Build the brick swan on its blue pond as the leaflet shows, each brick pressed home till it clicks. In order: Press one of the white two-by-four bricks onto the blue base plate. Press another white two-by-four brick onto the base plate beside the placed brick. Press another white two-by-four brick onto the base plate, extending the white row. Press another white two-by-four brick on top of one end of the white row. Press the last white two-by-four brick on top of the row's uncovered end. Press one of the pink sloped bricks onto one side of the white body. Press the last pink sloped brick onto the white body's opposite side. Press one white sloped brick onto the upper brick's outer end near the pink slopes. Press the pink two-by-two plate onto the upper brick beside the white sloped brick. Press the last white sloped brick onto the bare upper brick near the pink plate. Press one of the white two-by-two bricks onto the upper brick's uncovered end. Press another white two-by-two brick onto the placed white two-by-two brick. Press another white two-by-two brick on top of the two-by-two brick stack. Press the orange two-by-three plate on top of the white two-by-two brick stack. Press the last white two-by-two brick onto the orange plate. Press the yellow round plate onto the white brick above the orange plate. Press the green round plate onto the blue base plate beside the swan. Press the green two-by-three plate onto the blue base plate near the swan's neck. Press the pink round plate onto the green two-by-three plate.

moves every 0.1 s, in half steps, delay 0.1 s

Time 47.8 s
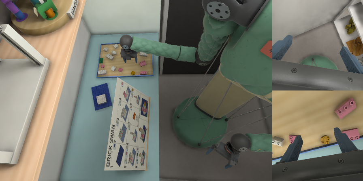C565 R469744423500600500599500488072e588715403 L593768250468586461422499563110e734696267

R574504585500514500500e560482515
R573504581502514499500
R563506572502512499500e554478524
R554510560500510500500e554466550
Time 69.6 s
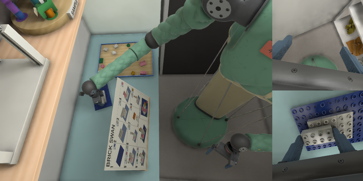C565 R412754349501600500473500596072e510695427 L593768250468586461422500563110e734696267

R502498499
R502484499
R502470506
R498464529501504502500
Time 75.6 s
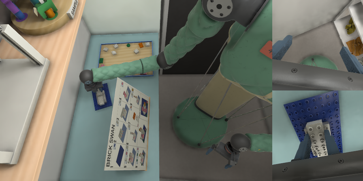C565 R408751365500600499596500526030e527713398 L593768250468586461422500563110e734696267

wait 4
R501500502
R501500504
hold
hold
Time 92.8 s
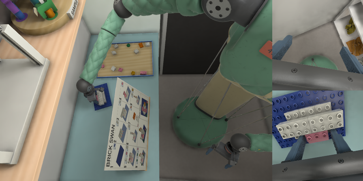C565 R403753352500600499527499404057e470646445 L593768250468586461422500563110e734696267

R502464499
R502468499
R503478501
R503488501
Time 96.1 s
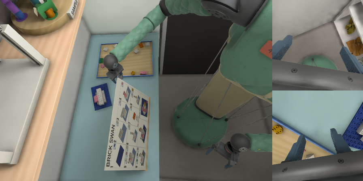C565 R447742384500600499429499429057e538672470 L593768250468586461422500563110e734696267

R603506543502562499500e643528493
R601506544500562500500e645522486
R597508544500558500500e643516480
R595512544500558500500e642512472
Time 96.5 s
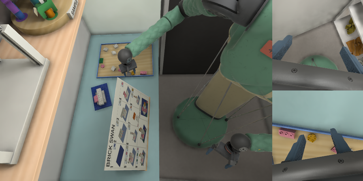C565 R468743394500600500405500467057e568678469 L593768250468586461422500563110e734696267

R580512539502550499500e619508470
R564514533502540499500e598504470
R543518522500526500500
R524520512500516500500
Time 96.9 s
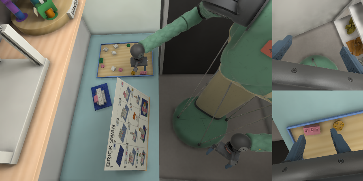C565 R485745402500600500400500504057e594679463 L594768250468586461422499563110e734696267

R509514505
hold
hold
hold
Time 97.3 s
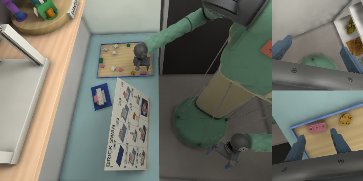C565 R488747404500600500401500511057e599680461 L593768250468586461422500563110e734696267

hold
hold
R497504499
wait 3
R502514499
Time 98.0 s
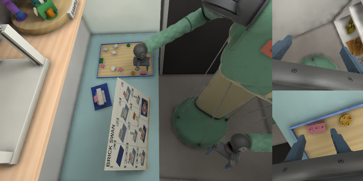C565 R488747404500600500401500511057e599680461 L593768250468586461422500563110e734696267

R501530497
R503544497
R503548497
R502542499
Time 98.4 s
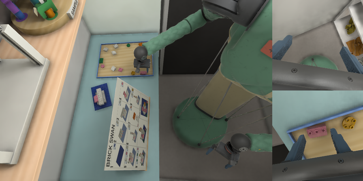C565 R488754403500600500401500511057e599681459 L593768250468586461422499563110e734696267

R500532500500502500500e504512488
R500518500
hold
hold
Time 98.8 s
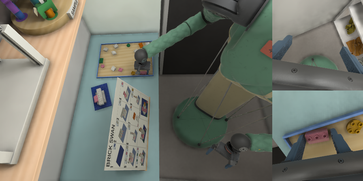C565 R488759403500600500401500512057e599683457 L593768250468586461422500563110e734696267

R502502499500500500460
R502502499500500500460
R500502500500500500460
hold
R500502500500500500490
R500502500500500500490
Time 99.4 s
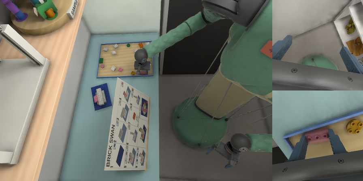C565 R488759403500600500401500512046e599683457 L593768250468586461422499563110e734696267

R500502500500500500490
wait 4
R500486500
R495472498500502500500
R473470491500510500500
R446476483500522500500
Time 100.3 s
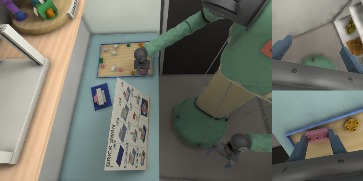C565 R488755403500600500401500513046e599682458 L593768250468586461422499563110e734696267

R421480475500532500500e440558453
R408484469500536500500e429566440
R399486467500540500500e417566432
R401490466500542500500e413558431
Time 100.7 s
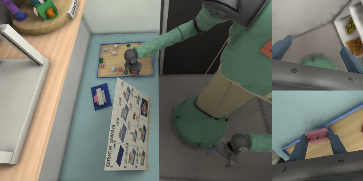C565 R471751398500600500406500535046e587693449 L593768250468586461422500563110e734696267

R399490467500542500500e412554429
R400492471502540499500e410548430
R397492472503540501500
R398494471501540502500
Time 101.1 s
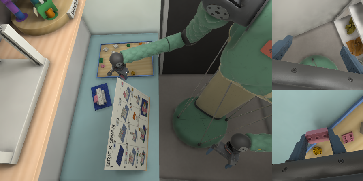C565 R449749391501600500421501562046e569704435 L593768250468586461422500563110e734696267

R402494463501542502500
R407494455500542500500
R419496435500542500500
R434498421500540500500e437526400
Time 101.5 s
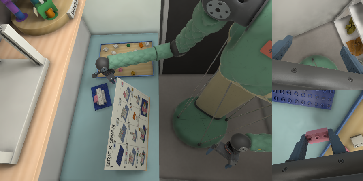C565 R429748383501600500444501583046e550711419 L593768250468586461422500563110e734696267

R454500411501536502500
R469500409501532502500
R480504416501526502500
R488508432500520500500
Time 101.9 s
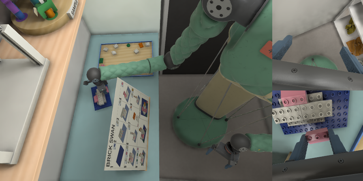C565 R419747364500600500467500594046e538715399 L593768250468586461422500563110e734696267

R496518457498512501500
R500522483
R500516496500502500500
R500506500500502500500
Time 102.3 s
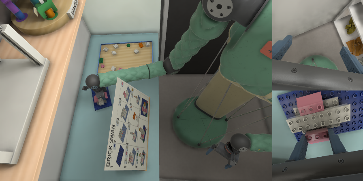C565 R418751356500600500474500596046e537717390 L593768250468586461422500563110e734696267

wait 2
R503500501
hold
R503500501
R505500502
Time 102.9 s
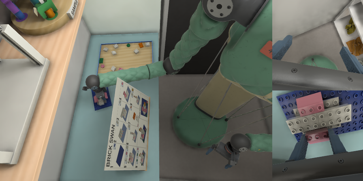C565 R418751356500600500474500597046e537717390 L593768250468586461422500563110e734696267

hold
hold
hold
R496504500
R489510500
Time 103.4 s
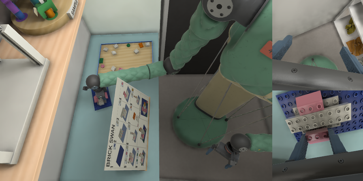C565 R418751356500600500474500597046e537717390 L593768250468586461422500563110e734696267

R492510501
R496506501
R501504502
R503506501
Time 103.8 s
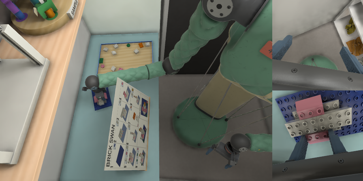C565 R416753356500600500474500597046e536717390 L593768250468586461422500563110e734696267

R503510501
R503512501
R503518501
R503522501
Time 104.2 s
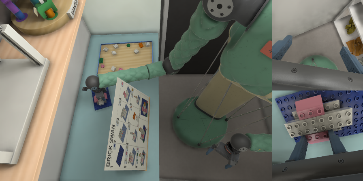C565 R417753356500600500474500597046e536717390 L593768250468586461422499563110e734696267

R503522501
R503526501
hold
hold
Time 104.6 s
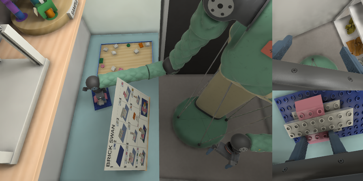C565 R416754356500600500474500597046e536717390 L594768250468586461422499563110e734696267

R503516501
R503508501
R503500501
R503494501
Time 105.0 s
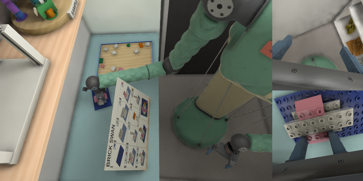C565 R416754356500600500474500597046e536717390 L593768250468586461422499563110e734696267

hold
R503494501
hold
hold
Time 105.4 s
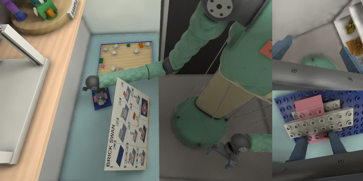C565 R417753356500600500474501597046e536717390 L593768250468586461422500563110e734696267

hold
R500504500
R500508500500500500511
hold
R503504501
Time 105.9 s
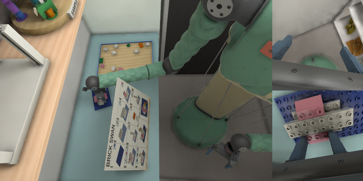C565 R417754356501600500474501597046e536717390 L593768250468586461422500563110e734696267

hold
R503498501
R501484502
R502470506
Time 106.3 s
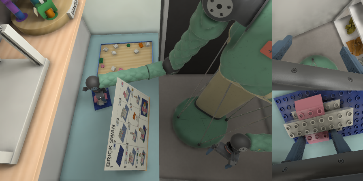C565 R417754356501600500474500597057e536717390 L593768250468586461422500563110e734696267

R505468530500498500500
R509472561500496500500
R512482590500494500500
R513490604500494500484
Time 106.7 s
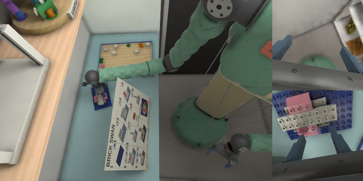C565 R418747365500600500473500596057e536716394 L593768250468586461422499563110e734696267

R513496609500494500500e523488560
R512496613500494500500e524486561
R514498613500494500500e523486564
R515500614501494502500e524484566
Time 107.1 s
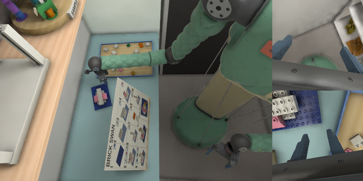C565 R420746388500600499468501595041e541713407 L593768250468586461422499563110e734696267

R514500613501494502500e524482561
R514500613500492500500
R514502611500492500500
R514502613502494499500
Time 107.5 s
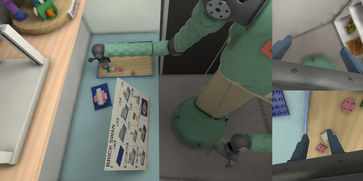C565 R423746411500600499463501593041e546710421 L593768250468586461422500563110e734696267

R516502612502494499500
R514504613500494500500
R514506613501494502500
R514508606501494502500e514478542
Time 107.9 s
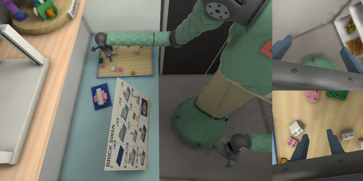C565 R425747435500600499459501591041e550704433 L593768250468586461422500563110e734696267

R513510592500494500500
R511512577500496500500
R506516554
R505518530502498499500
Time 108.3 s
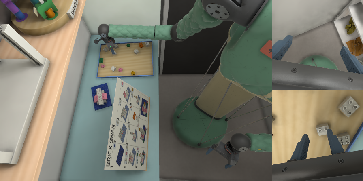C565 R428749454500600499456501590041e552700441 L593768250468586461422500563110e734696267

R503512512
R503504503
hold
hold
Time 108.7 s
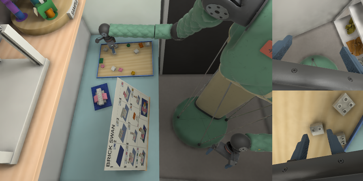C565 R428751456501600500455500589041e552699443 L593768250468586461422500563110e734696267

hold
hold
R501500497
R500500496
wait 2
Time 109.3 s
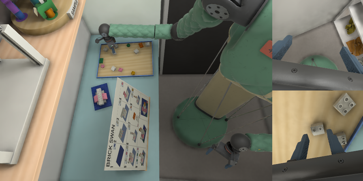C565 R428751456501600500455500589041e552699442 L593768250468586461422500563110e734696267

hold
R501512502
R501524502
R502530499499498503500
R502532499
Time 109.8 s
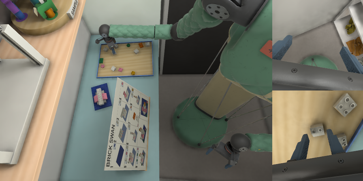C565 R428753456501600500455500589041e552699442 L593768250468586461422500563110e734696267

R502526499500500500500
R502518499
R502510499
hold
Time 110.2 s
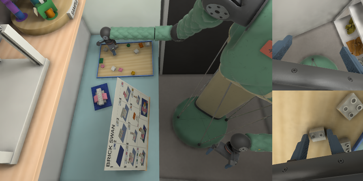C565 R428759456500600500455500589041e552700441 L593768250468586461422500563110e734696267

hold
R501500502500500500460
hold
hold
hold
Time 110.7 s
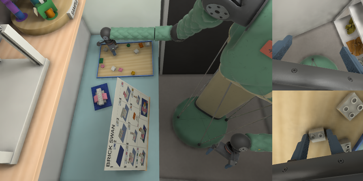C565 R428759456500600500455500589031e552700441 L593768250468586461422500563110e734696267

hold
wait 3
R501484497
R501470491501498502500
R497466465501488502500
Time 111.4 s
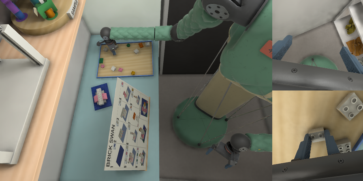C565 R428758456500600500455500589030e552700441 L593768250468586461422500563110e734696267

R493472434500476500500
R489476407499468498500e489502494
R487480396499464498500
R487484389500462500500
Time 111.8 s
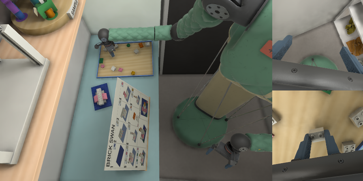C565 R426752444500600500442500581030e551699442 L593768250468586461422500563110e734696267

R486486389498460501500
R488486387498460501500
R486484387500460500500
R486486387500460500500e461502488
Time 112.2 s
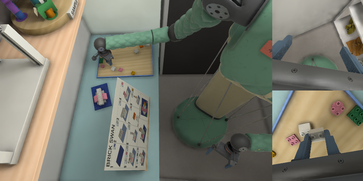C565 R423748421500600500421500562030e547699441 L593768250468586461422500563110e734696267

R486488387498460501500
R488490387497460499500
R486490387500460500500
R486490389500460500500
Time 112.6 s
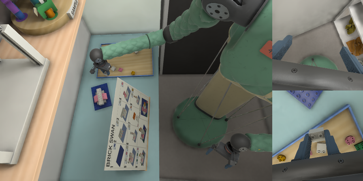C565 R420746397500600500407500536030e538699439 L593768250468586461422500563110e734696267

R488490389498460501500e447498474
R486490387498460501500e444500468
R486492387498462501500
R486494387499460498500
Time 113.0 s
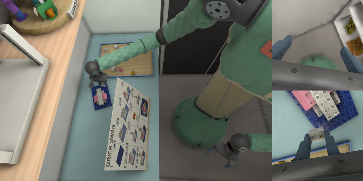C565 R417744373500600500400500508030e526698434 L593768250468586461422500563110e734696267

R488496393499462498500
R489500406500466500500
R493504423498472501500e462500463
R496512452498482501500
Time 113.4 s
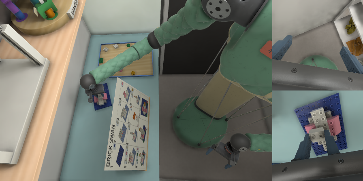C565 R413743351501600501402501481030e512697427 L593768250468586461422500563110e734696267

R499520477
R502516493
hold
hold
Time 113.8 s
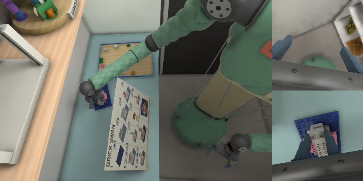C565 R413746344501600500404501473030e510697423 L593768250468586461422500563110e734696267

hold
hold
R503500503
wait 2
R501500502
hold
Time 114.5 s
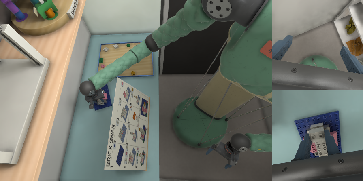C565 R413746344500600500404500473030e510697423 L593768250468586461422500563110e734696267

hold
R502504499
R503510501
R503512501
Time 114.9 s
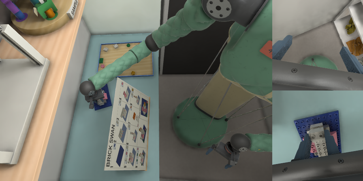C565 R413747344500600500404500473030e510697423 L593768250468586461422500563110e734696267

R501510502
R500504500
R500502500
hold
R503502497
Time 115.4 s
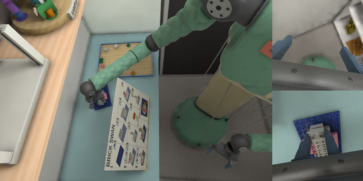C565 R412748344501600500404501473030e510697423 L593768250468586461422500563110e734696267

R504502500
R505504502
R503508503
R503514501
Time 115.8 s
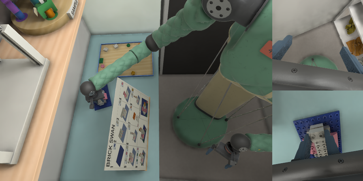C565 R413748344500600500404500473030e510697423 L593768250468586461422500563110e734696267

R501518502
R501524502
R501528502
R501534502
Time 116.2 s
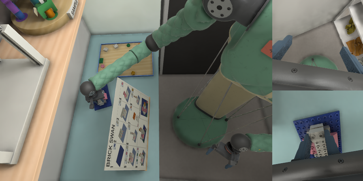C565 R413748344501600500404501473030e510697423 L594768250468586461422499563110e734696267

hold
R503532503
R503524501
R503514501
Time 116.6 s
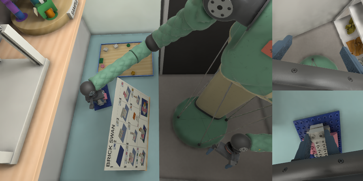C565 R412748344500600500404500473030e510697422 L594768250468586461422499563110e734696267

R503508501
R503502501
R503500501
hold
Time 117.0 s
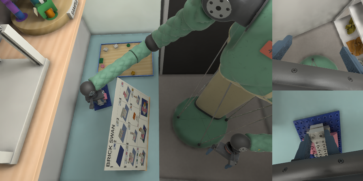C565 R412748344501600500404501473030e510697423 L593768250468586461422500563110e734696267

hold
R501494497507498497500e489500487
R500488496514498492500e470494479
R498492494523500487500
R499502498528500485500
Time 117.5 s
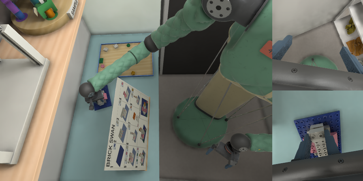C565 R412747344503600505404504472030e507697421 L593768250468586461422500563110e734696267

R499506498520500490500
R503504501
R506502504
R507502506
